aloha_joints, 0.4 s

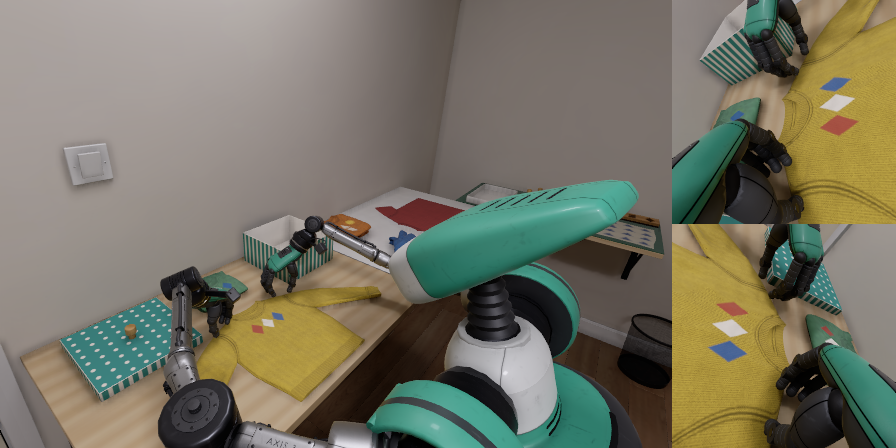R joints 86 23 -42 62 74 -80 -38, 703 -118 31, 0 1 -100, 47 88 1, 34, tips 15 23 124, 21 71 125, 4 71 125, -12 72 122, -28 74 109. L joints 104 29 -79 62 102 -63 -35, 703 93 32, 1 -1 -100, -47 88 -1, 34, tips 15 -22 124, 21 -71 125, 4 -71 125, -12 -72 122, -28 -74 109. Torso joints 104. Base. Camera 52 498 648, 55 -73 -41, -79 -61 5
[1.814, 0.515, -1.383, 1.079, 1.784, -1.098, -0.605, 0.35, 0.015, -0.022, 0.124, 0.021, -0.071, 0.125, 0.004, -0.071, 0.125, -0.012, -0.072, 0.122, -0.028, -0.074, 0.109, 1.497, 0.399, -0.725, 1.075, 1.290, -1.400, -0.657, 0.35, 0.015, 0.023, 0.124, 0.021, 0.071, 0.125, 0.004, 0.071, 0.125, -0.012, 0.072, 0.122, -0.028, 0.074, 0.109, 0.104, 0.000, 0.000, 0.000]

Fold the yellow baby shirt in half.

[1.808, 0.516, -1.383, 1.082, 1.781, -1.092, -0.606, 0.35, 0.015, -0.022, 0.125, 0.021, -0.071, 0.125, 0.004, -0.071, 0.125, -0.012, -0.072, 0.122, -0.028, -0.074, 0.109, 1.488, 0.402, -0.725, 1.083, 1.289, -1.395, -0.658, 0.35, 0.015, 0.022, 0.124, 0.021, 0.072, 0.125, 0.004, 0.072, 0.125, -0.012, 0.072, 0.122, -0.028, 0.074, 0.109, 0.104, 0.000, 0.000, 0.000]
